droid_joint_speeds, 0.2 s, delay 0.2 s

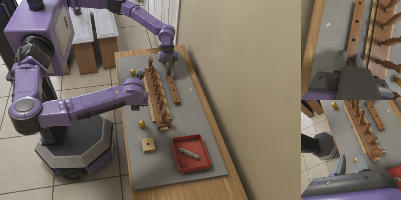R joints 119 82 56 109 96 82 -89, 458 -305 156, 4 50 -87, 100 -9 0, 34. L joints 77 15 89 58 82 70 116, 619 -12 43, 6 -46 -88, -99 -13 0, 28. Torso joints 638. Base. Camera 487 -1022 988, 2 66 -75, 100 -3 0

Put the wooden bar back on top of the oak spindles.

[0.00, 0.01, 0.00, 0.01, 0.00, 0.00, 0.00, 0.64, 0.01, 0.03, 0.00, 0.04, 0.00, 0.00, 0.01, 1.00, 0.000, 0.000, 0.000, 0.00]
